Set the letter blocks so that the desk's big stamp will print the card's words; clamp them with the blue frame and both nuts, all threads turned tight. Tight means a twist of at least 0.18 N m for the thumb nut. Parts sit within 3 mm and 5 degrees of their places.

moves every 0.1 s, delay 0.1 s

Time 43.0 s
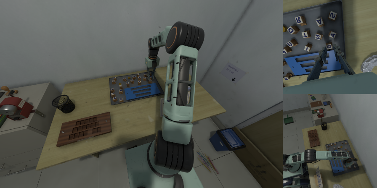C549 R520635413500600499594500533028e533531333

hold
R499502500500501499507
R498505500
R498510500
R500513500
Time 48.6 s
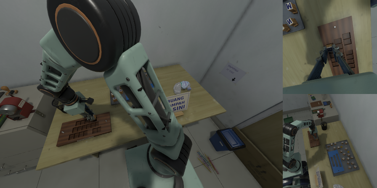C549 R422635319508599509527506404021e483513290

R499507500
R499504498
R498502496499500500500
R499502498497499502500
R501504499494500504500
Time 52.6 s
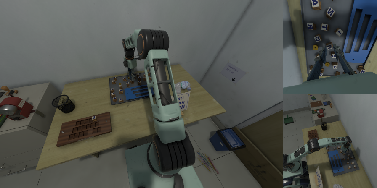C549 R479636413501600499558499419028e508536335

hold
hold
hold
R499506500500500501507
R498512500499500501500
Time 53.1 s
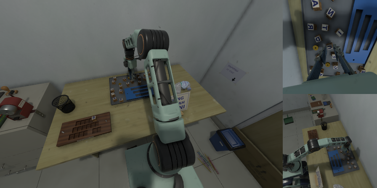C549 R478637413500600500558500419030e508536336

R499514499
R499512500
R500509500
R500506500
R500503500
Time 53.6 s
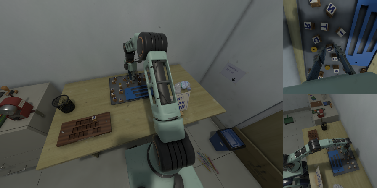C549 R478643413500600499558499419035e507538337

hold
hold
hold
R500500500500500500465
hold
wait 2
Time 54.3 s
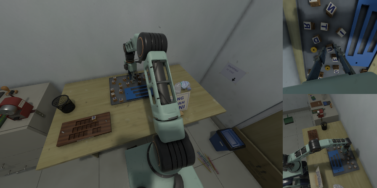C549 R478643413500600499558499419022e507538337

hold
hold
R500496500
R500489500
R500482500
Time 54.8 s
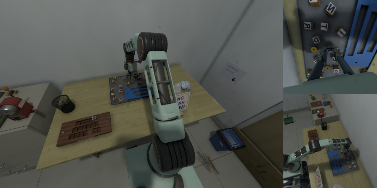C549 R478641413500600499558499419021e507538337

R500478500
R498478495e503490493
R493480488500501500500e502486489
R484485475501503499500e496480481
R474491461501504499500
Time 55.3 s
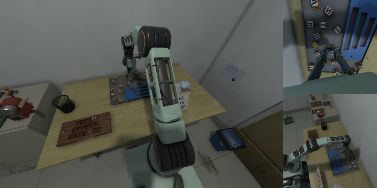C549 R474630407500600500556500417021e507530331

R469496452501505498500
R467498449501505499500
R467500450501505499500
R468500450501505499500
R467500449501505499500
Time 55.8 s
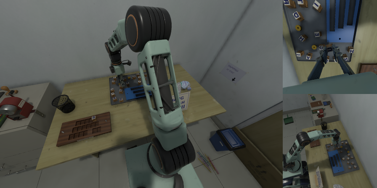C549 R457629381503600503548501412021e500518314

R467499449501505500500
R467499449500505500500
R467500450500505499500
R467500450501505499500
R467500449501505499500
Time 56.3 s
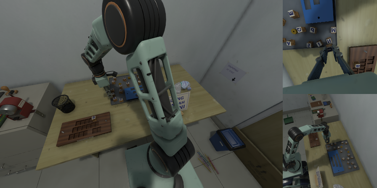C549 R439629354505600506540503408021e493513301

R468499449501505500500
R468500450501505500500
R467500449501505499500e487500486
R467500450501505499500
R472501457501505500500
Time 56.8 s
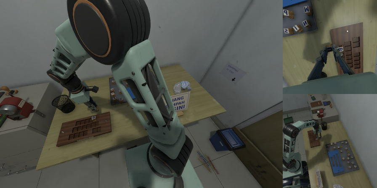C549 R421629326507599508531506405021e485512292

R481502470
R489502483500502501500
R495501493
hold
hold
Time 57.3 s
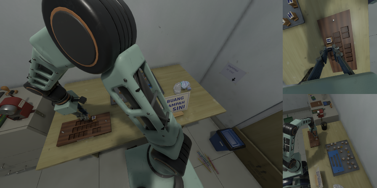C549 R415629317507599509528507404021e482513289

hold
R501508500
R501516500500499499500
R500518500
R500514500
R501510501
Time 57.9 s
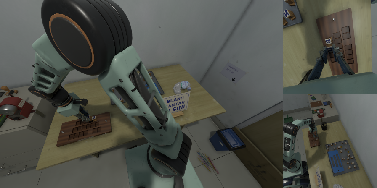C549 R415635317508599509529506404021e479515290

R500507500
R499503498
R498502496
R499503498498500502500
R501503499495500504500
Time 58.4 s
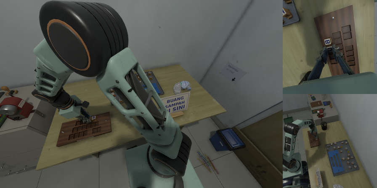C549 R415638317507599509528507404021e479516291

R502504501493500505500
R502505502493500504500
hold
R501501500499500501500
hold
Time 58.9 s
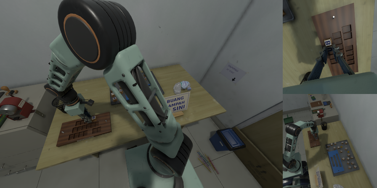C549 R416639318500600500528500404021e482515294

hold
R500501500500500499510
R500501500500500500507
R500500500500500500500
R500499500
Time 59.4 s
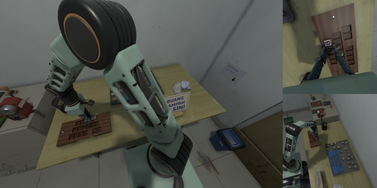C549 R416640318500600500528500404028e482515295

R500498500
R500492500
R500485502500499500500
R501485509500496500500
R504489519500493500500
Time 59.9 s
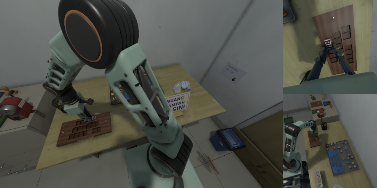C549 R416635319500600500529500404028e484514294

R507493535500487500500
R510496548500481500500
R512499555500478500500
R512500556500477500500e506513532
R511500556500477500500e506515532
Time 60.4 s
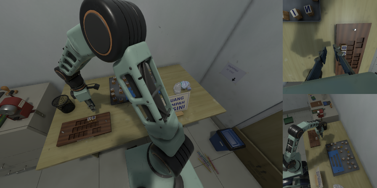C549 R421633341500600500557500418028e487518306

R512501556501478500500e506516531
R512501556501477500500
R511500555501477500500
R511500555501478500500
R511500555501478500500
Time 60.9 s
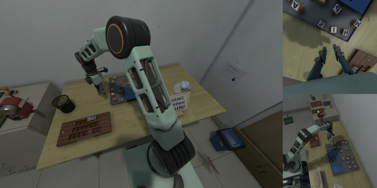C549 R427633371500600499586499448028e490528322

R512501556500477500500
R511501555500478500500
R510501554501478500500
R510502552501479500500
R508505541501483500500
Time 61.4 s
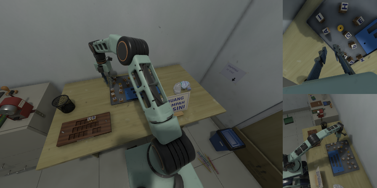C549 R433633401501600499599499487028e489548338

R506507527501489500500
R502505513
hold
R499500501501500500500
hold
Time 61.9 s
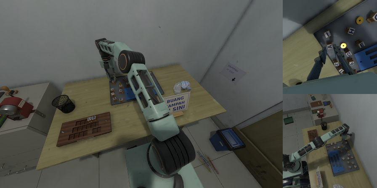C549 R436636410501600499600499501028e488555341

R500500500
hold
R500500500500500500507
R500506500
R500512499500499500500
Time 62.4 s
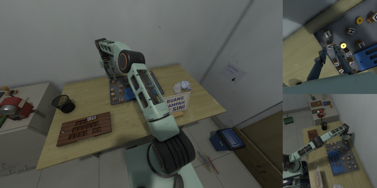C549 R436636411501600500600499501033e488556341

R501514500
R501512500
R500509500
R500506500
hold
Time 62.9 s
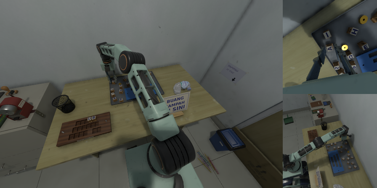C549 R436642410501600499600499502035e488557341

hold
hold
R500500500500500500465
hold
hold
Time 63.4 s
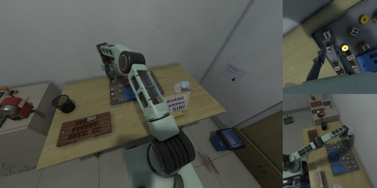C549 R436643410501600500600499502028e488557342

hold
hold
hold
R500496500
R500490500
R500482500
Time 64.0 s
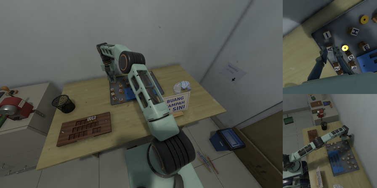C549 R436641410501600500600499502021e488556341

R500478500
R498477495500502500500
R496480486500506500500
R492485472501511499500e507470486
R488491458501516499500e506463479
